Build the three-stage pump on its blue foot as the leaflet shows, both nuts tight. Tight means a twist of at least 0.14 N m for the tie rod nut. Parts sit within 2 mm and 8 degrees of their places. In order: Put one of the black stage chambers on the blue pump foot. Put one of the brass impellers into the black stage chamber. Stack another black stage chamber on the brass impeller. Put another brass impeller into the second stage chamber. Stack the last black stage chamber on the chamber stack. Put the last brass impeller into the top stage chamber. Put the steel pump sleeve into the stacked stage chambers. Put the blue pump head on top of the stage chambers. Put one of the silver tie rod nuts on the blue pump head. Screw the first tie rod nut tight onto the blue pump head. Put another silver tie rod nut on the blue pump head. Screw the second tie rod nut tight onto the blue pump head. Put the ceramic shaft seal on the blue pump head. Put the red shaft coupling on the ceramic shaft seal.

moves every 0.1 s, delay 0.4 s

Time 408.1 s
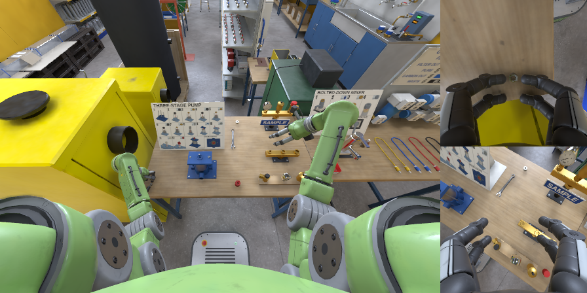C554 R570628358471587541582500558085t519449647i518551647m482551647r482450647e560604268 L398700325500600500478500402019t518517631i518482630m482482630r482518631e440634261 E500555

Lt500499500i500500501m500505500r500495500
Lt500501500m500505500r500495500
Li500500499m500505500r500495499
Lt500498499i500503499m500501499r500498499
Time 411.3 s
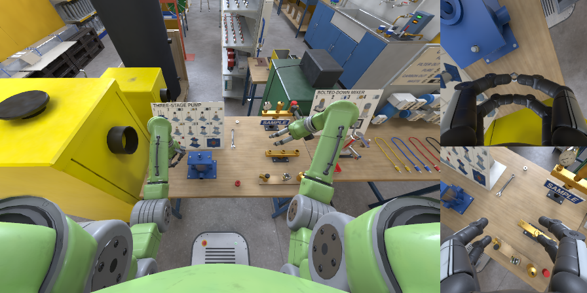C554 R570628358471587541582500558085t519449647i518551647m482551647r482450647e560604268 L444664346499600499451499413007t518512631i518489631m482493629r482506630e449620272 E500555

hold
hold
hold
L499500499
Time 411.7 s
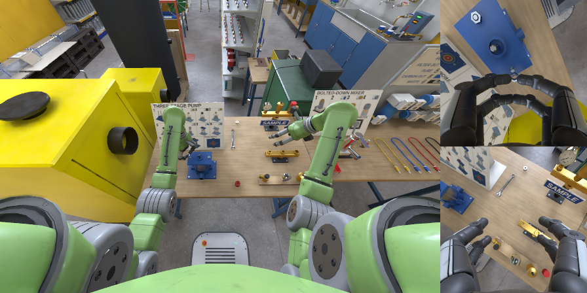C554 R570629358471587541582500558085t519449647i518551647m482551647r482450647e559605267 L456658351499600498445498416007t518512631i518489631m482493629r482506630e453616278 E500555

hold
hold
hold
hold
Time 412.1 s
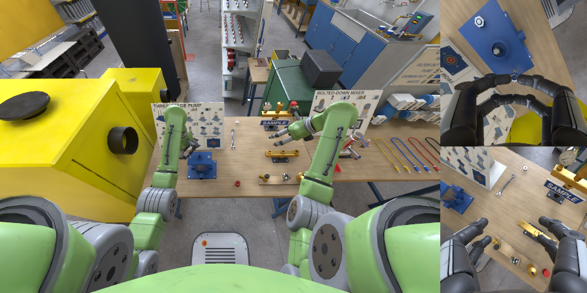C554 R570629358471587541582500558085t519449647i518551647m482551647r482450647e560605267 L458658352500600499444499417007t518512631i518489631m482493629r482506630e453616278 E500555

hold
hold
L499499499
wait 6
L499505498499500500500
L499510497
L499510497
L500507498
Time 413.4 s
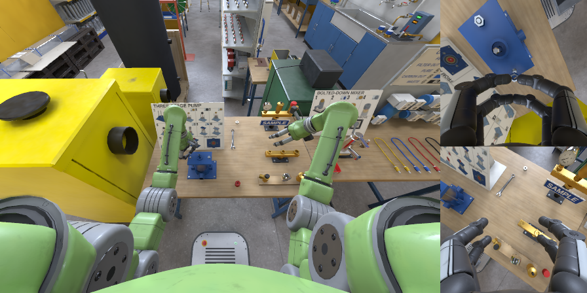C554 R570629358471587541582500558085t519449647i518551647m482551647r482450647e560605267 L457658352500600499444499417007t518512631i518489631m482493629r482506630e453616278 E500555

L500505499
L500505499
L499503499
hold
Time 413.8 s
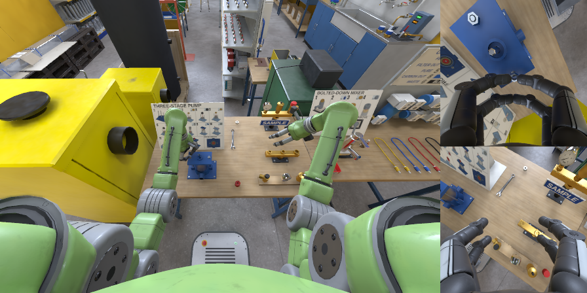C554 R570629358471587541582500558085t519449647i518551647m482551647r482450647e560605267 L457662351500600498444498417007t518512631i518489631m482493629r482506630e453617278 E500555

hold
L499500498500491499500
L498500496500482499500
L497500495500475500500
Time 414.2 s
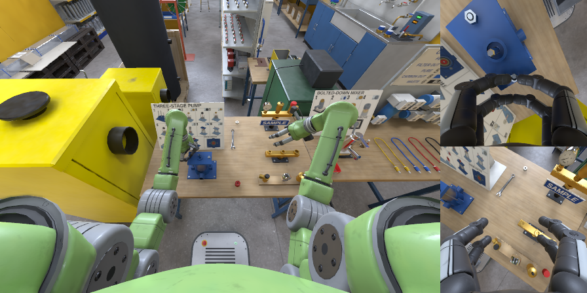C554 R570629358471587541582500558085t519449647i518551647m482551647r482450647e560605267 L457663351500600498444498417007t518512631i518489631m482493629r482506630e453618278 E500555

L497500495500470501500
L498500494500469500500
L498500495500473500500
L498501496500484500500
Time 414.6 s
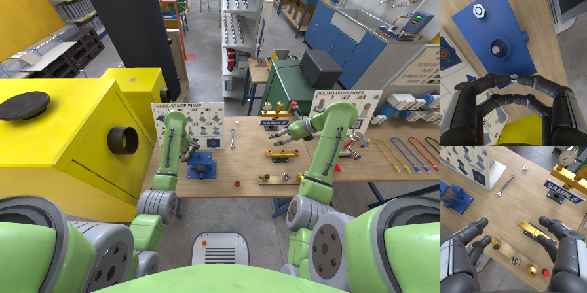C554 R570629358471587541582500558085t519449647i518551647m482551647r482450647e560605267 L457663351501600498459499409008t518512631i518488631m482493629r482506630e453618277 E500555

L499501498500494500500
hold
hold
Lt500497499i500506497m500503499r500497499
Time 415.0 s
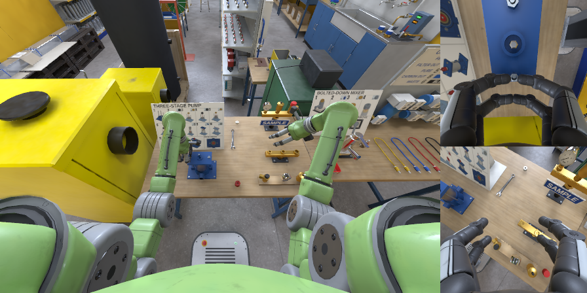C554 R570629358471587541582500558085t519449647i518551647m482551647r482450647e560605268 L456663349502600498500498400009t518513631i518488631m482493629r482506630e452616275 E500555

Lt500499500i500502499m500501500r500499500
Lt500501500i500499500m500499500r500501500
Lt500502500
Lt500503500i500497500m500498499r500502499
Lt500503500i500497500m500497499r500503499
Lt500504500i500495500m500494500r500506500
Lt500501500i500498500m500493501r500508501
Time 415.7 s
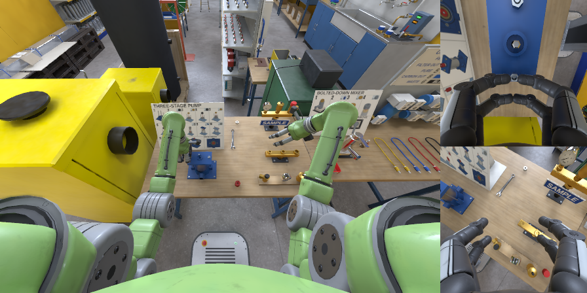C554 R570629358471587541582500558085t519449647i518551647m482551647r482450647e560605268 L456663349502600498502498400009t518513631i518488631m482492630r482507630e452615274 E500555

hold
hold
Li500501499
Lt500499499
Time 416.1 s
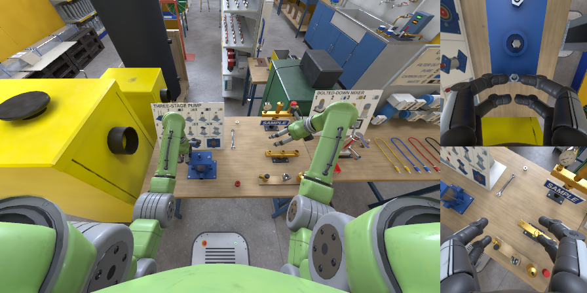C554 R570629358471587541582500558085t519449647i518551647m482551647r482450647e560605267 L456664349502600498502498400017t518517631i518484631m482488629r482511630e452616274 E500555

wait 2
L500501493501500501500
L501503489502500502500
L508502491
L515502496
